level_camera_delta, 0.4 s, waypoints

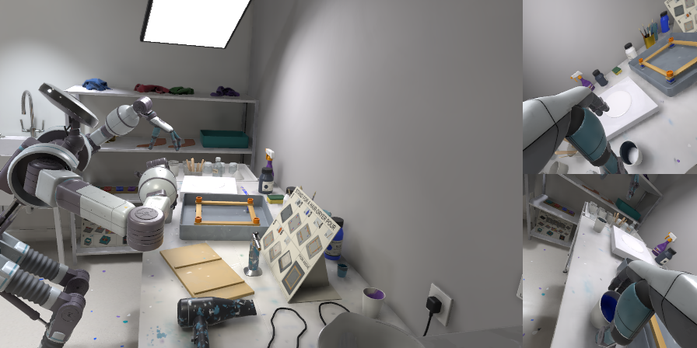R -389 698 1758, 0 100 0, 21 0 98, 81, tips 21 6 153, 30 108 154, 6 108 154. L -498 514 2200, 0 100 1, -99 0 -12, 119, tips 21 14 152, 30 -130 154, 6 -130 154. Base. Camera 1560, 2 27 96, 100 -8 0

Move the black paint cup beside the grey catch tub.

R500482500500500500501t500501500i500501500m500501500 L507501526 B500500500
